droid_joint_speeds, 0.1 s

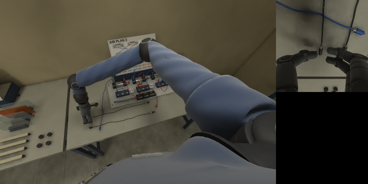R joints 76 3 -105 94 -66 -13 -1, 582 236 15, -5 15 -99, -100 -1 4, 24, tips 0 -24 159, 15 22 160, -15 22 160. Torso joints 884. Base. Head -16 53. Camera 129 -23 829, 57 -17 -80, -28 -96 0

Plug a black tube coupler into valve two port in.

[-0.03, 0.01, 0.00, -0.02, 0.02, -0.03, 0.05, 0.84, 0.000, 0.000, 0.000, 0.000, 0.000, 0.000, 0.000, 0.000, 0.000, 0.000, 0.000, 0.000, 0.00, 0.00, 0.00]
